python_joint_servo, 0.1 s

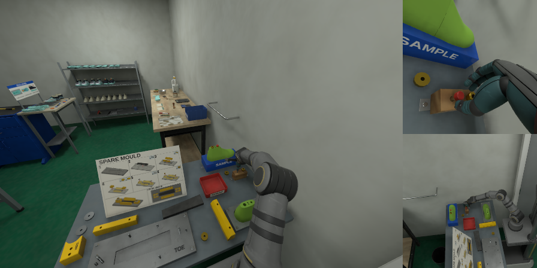R joints 49 41 25 86 -49 26 44, 548 -296 98, 0 0 -100, 77 -64 0, 29, tips 13 18 104, 18 60 105, 4 60 105. Torso joints 575. Base. Camera 25 129 722, 81 -27 -51, -32 -95 0
arm.servo_j([0.857, 0.711, 0.440, 1.497, -0.851, 0.445, 0.763])
arm.gripper.move(0.029)
arm.move_thumb(0.013, 0.018, 0.104)
arm.move_index(0.018, 0.060, 0.105)
arm.move_middle(0.004, 0.060, 0.105)
torso.move(0.575)
base.move(0.000, 0.000, 0.000)

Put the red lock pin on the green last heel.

arm.servo_j([0.834, 0.729, 0.408, 1.504, -0.871, 0.415, 0.794])
arm.gripper.move(0.030)
arm.move_middle(0.004, 0.061, 0.105)
